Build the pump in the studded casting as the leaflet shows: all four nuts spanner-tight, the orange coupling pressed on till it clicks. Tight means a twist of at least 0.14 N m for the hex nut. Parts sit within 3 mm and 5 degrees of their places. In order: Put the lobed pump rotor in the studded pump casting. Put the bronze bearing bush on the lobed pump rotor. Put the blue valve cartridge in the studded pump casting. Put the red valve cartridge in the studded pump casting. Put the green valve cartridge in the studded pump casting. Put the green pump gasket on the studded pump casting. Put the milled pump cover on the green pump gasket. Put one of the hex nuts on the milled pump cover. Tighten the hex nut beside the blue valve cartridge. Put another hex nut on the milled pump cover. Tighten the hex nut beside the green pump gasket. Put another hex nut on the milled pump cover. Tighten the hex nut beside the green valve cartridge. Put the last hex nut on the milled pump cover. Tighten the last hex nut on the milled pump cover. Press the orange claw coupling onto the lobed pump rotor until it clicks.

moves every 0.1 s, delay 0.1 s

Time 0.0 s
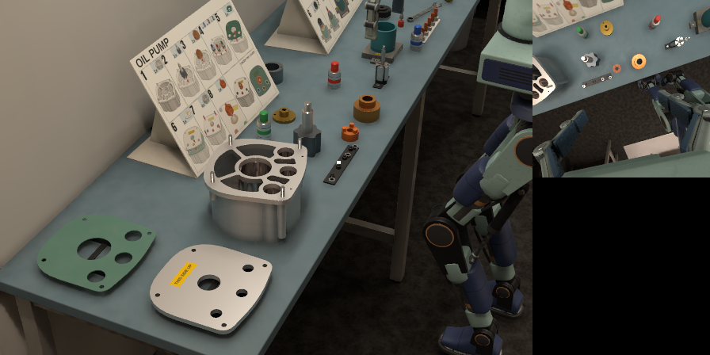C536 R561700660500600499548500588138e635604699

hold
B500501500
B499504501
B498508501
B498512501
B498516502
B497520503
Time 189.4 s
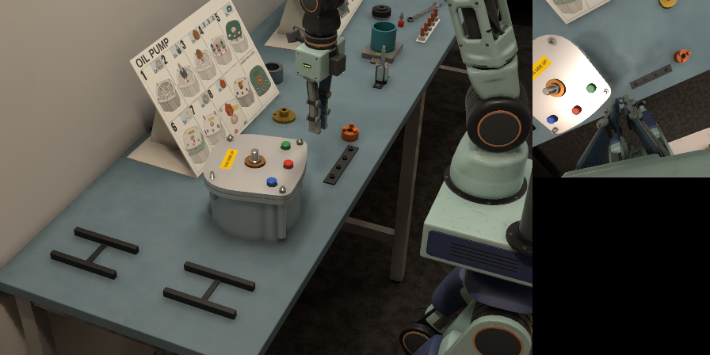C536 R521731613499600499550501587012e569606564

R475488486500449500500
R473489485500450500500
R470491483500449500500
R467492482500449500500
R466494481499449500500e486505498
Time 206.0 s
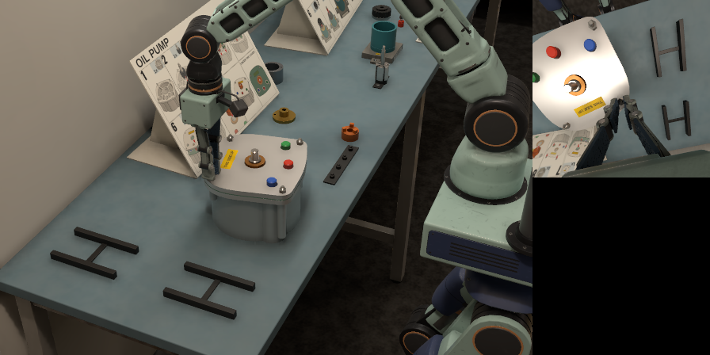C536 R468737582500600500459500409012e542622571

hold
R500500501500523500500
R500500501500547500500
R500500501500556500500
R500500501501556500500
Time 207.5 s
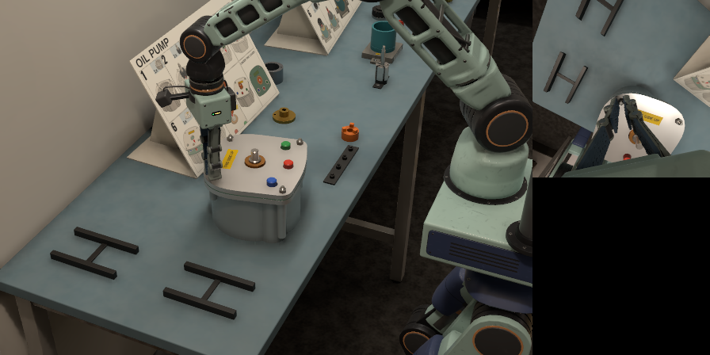C536 R469738582500600499471501596012e538623553

R500500500501556500500
R500500500501555500500
R500500500501555500500
R499500500501555500500e495509481
R499500500501556500500
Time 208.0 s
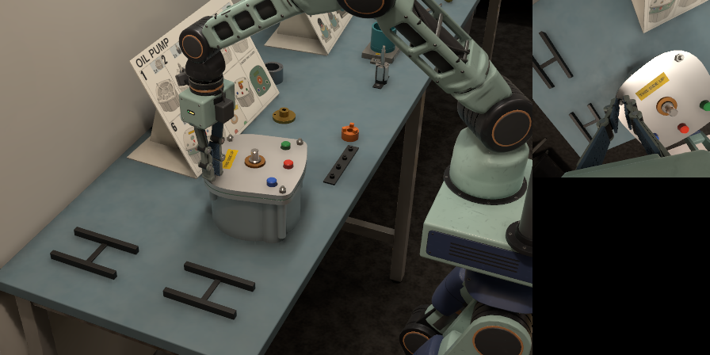C536 R469738581500600499567501574012e536626544

R499500500501551500500
R499500500501532500500
hold
hold
hold
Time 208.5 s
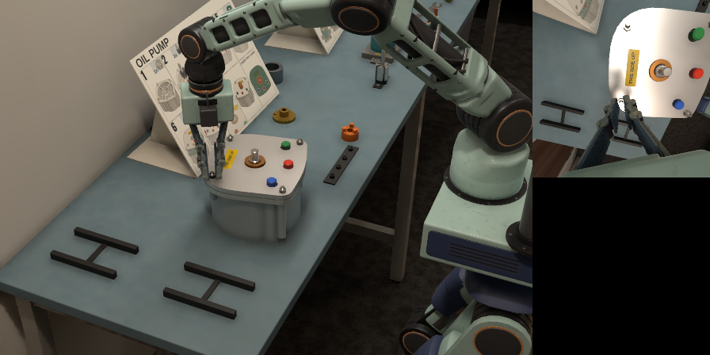C536 R468738581500600499599500512012e534629538

R500500501500500500510
R500499501500500500509
R500500500
R501501499500496500500
R501502500500477500500
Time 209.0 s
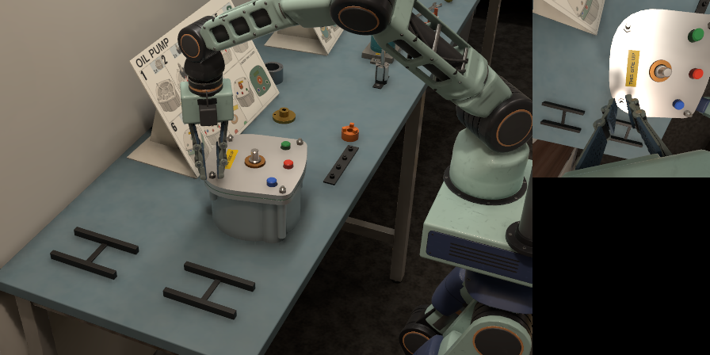C536 R468738581500600499599500512021e534629538

R501501501500456500500
R500500501500446500500e504492514
R501499500500444500500
R500500500499444500500
R500500501499444499500
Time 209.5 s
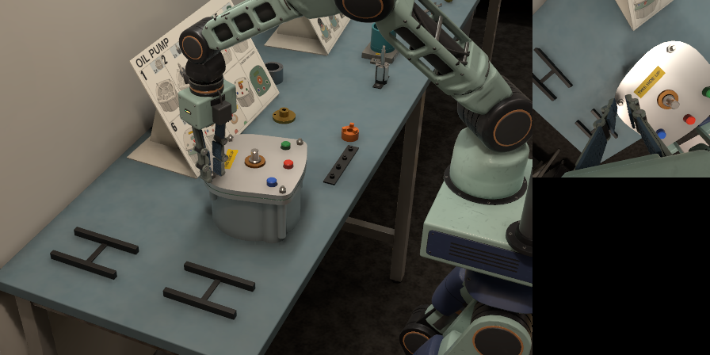C536 R469738581500600500565500576021e536626544

R500500501500445500500e504496514
R500499500500444500500
R500500500500444500500
R499500501499445500500
R500500501499445500500
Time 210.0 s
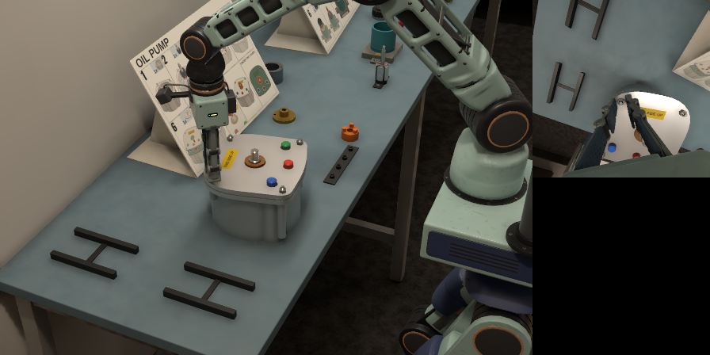C536 R469738582500600500466500594021e538623553

R500499501500444500500e503497513
R500500500500445500500
R499500499500445500500
R499500500500445500500
R499500500499446500500
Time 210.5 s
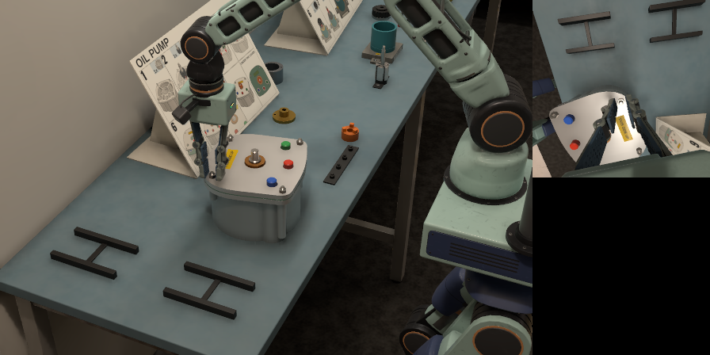C536 R469738582500600500402500519021e540622561

R499500500499444500500e502500513
R500500500500444500500
R500500499500445500500
R500500499499449500500
R500500500499465500500
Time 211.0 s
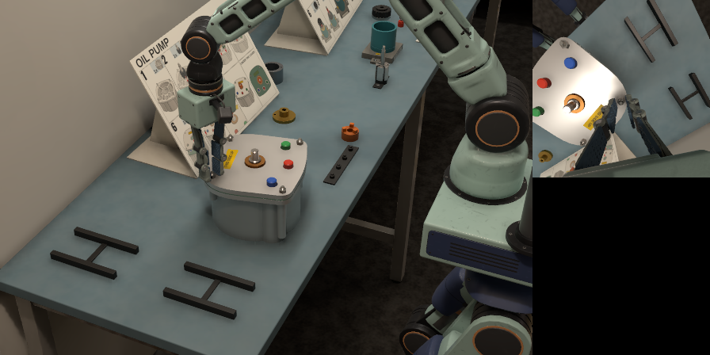C536 R468738582500600500434500425021e541621568

R500500500500484500486
R500500500500497500500
R500500499500502500500
R500500500500503500500
hold
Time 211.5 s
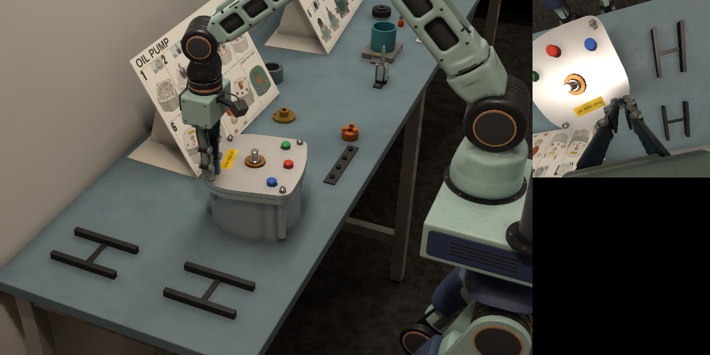C536 R468738582500600499460500408013e542622571

hold
R500500501500523500500
R500500501500546500500
R500500501501554500500e497500483
R500500501501555500500
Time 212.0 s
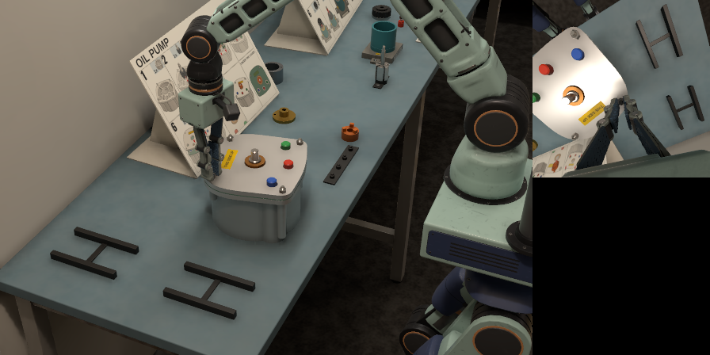C536 R468738582500600499432499427012e541622569

R500500501501554500500
R500500501501555500500
R500500500501555500500
R500500500501555500500e495502483
R500500500501554500500
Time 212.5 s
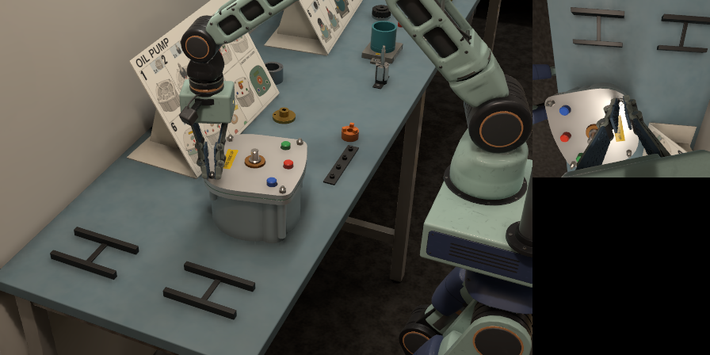C536 R469738582500600499402500521012e540622561

R500500500501554500500
R500500500500554500500
R500500500500554500500e495504483
R500500500501555500500
R500500500501555500500
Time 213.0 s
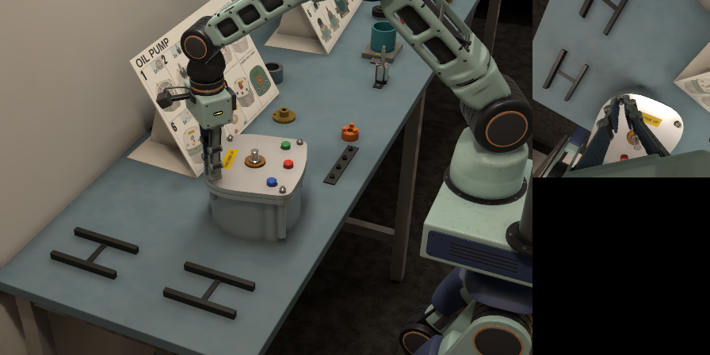C536 R469738582500600499466501594012e538623553

R499500500501555500500
R499500500501555500500
R499500500501554500500
R499500500501554500500e495508482
R499500500501554500500
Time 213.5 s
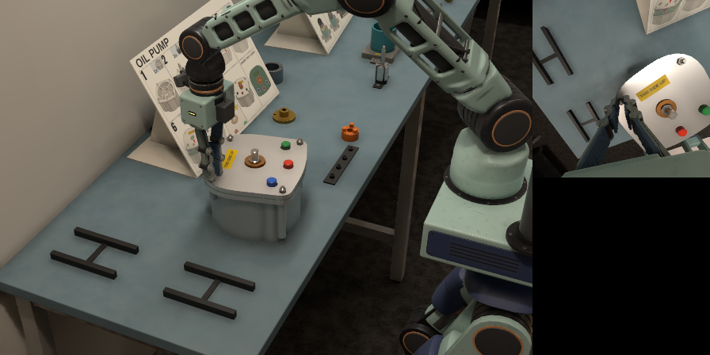C536 R469738581500600499563500577012e536626545

R499500500501555500500
R499500500501554500500
R499500500501555500500e494511481
R499500500501556500500
R499500500501554500500
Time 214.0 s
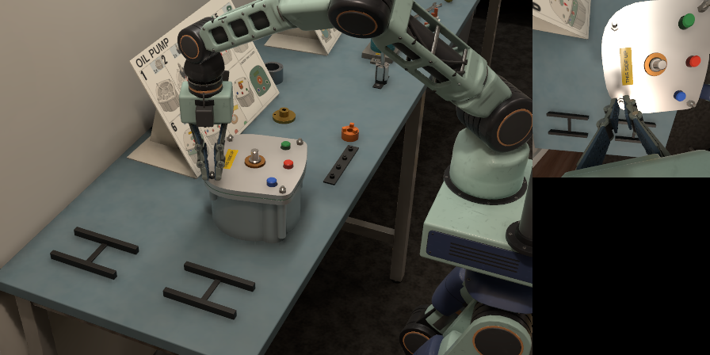C536 R468738581501600499599499486012e533631536

R499500501501554500500
R499500501502554500500e495515482
R499500501502555500500
R499500500501550500500
R499500500501532501500
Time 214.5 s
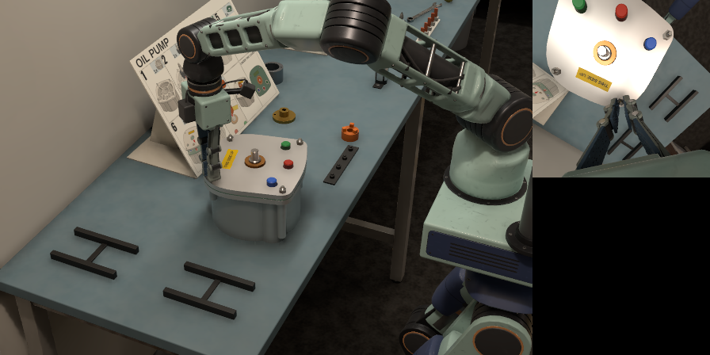C536 R468738581500600499539499408012e530638527

hold
R500500500500503500500
hold
hold
R500500500500501500510
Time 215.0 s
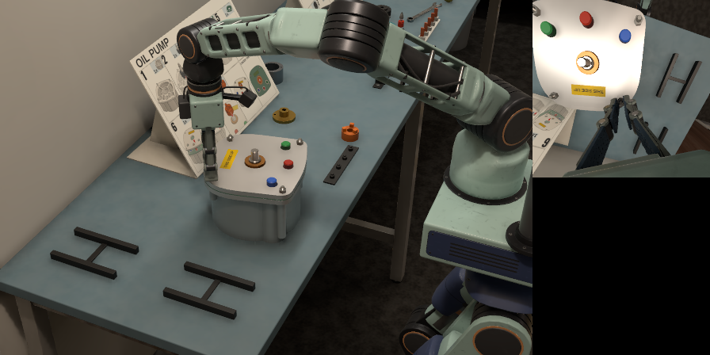C536 R468738581500600499512499401012e529640525

R500500500500501500508
R500500500
R500500500500500500500
R500499500
R500494500
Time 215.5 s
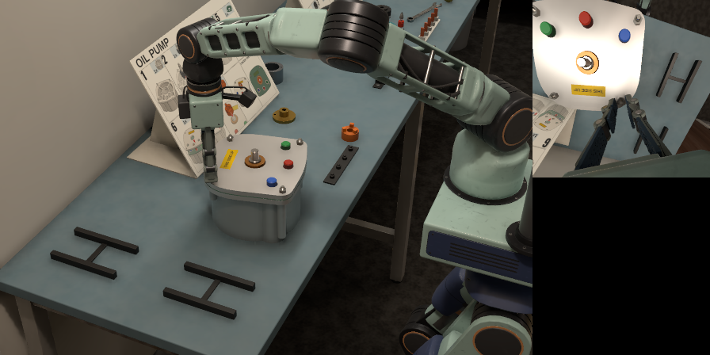C536 R468738581500600500512500401021e529640525

R501486500
R502474502500497500500e507490500
R506465506500493500540e511485503
R516469517500484500540e514479511
R528479530500476500540e514477519
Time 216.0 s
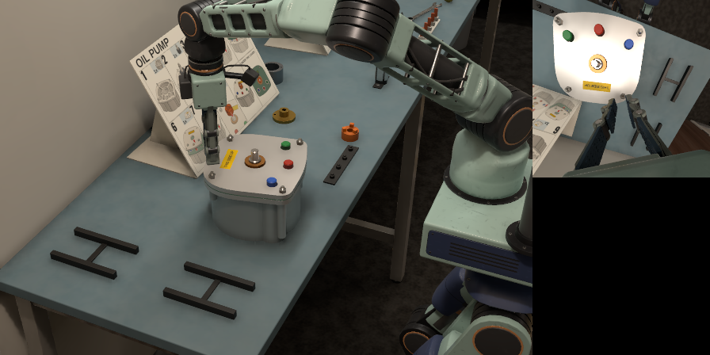C536 R470726583500600500520500402026e532635526

R534494537499475499500
R536504539500476499500
R535509538500476500500
R536510539500477500500
R536511539500478499500
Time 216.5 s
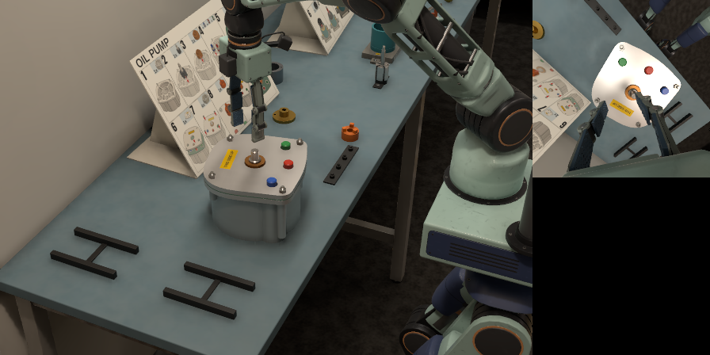C536 R488725603499600499562500421062e539625538

R535511538500478499500e503493526
R536510539500477500500e504494527
R537510539500477500500
R536509539501478500500
R536510539501478500500
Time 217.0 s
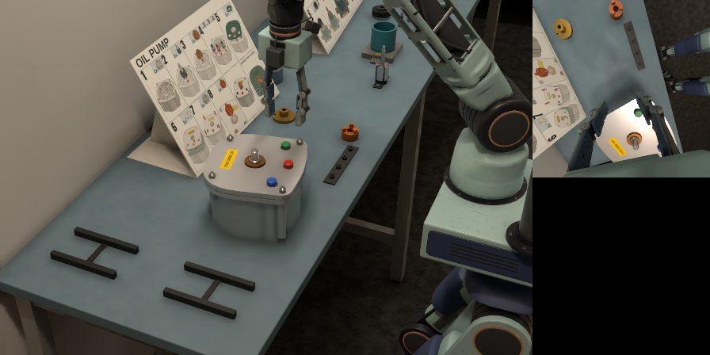C536 R507731625499600499588500453062e541620554

R535510538500478500500
R536510538500477499500
R536510539501477499500
R536511539501477500500e504505533
R535512539500477500500
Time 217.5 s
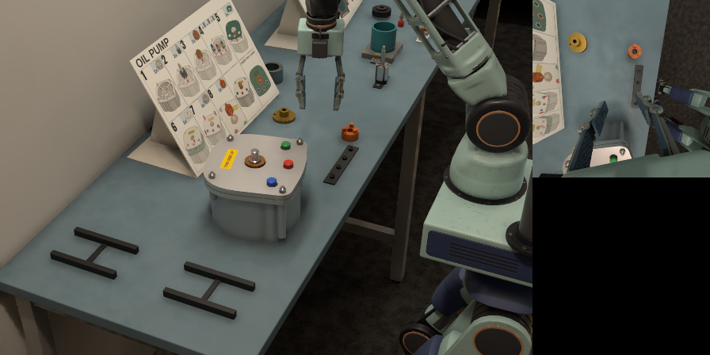C536 R527737646500600500600500494062e545620572

R534513538500476500500
R534520536500475500500
R529527531501476500500
R521535523501480500500
R511537513501487500500
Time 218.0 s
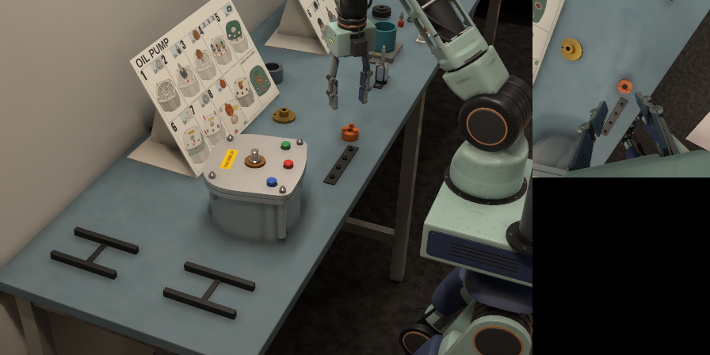C536 R544748665500600500593500537062e548626593

R505530505501493500500
R501518501e495509506
R500507500
R499502500
hold
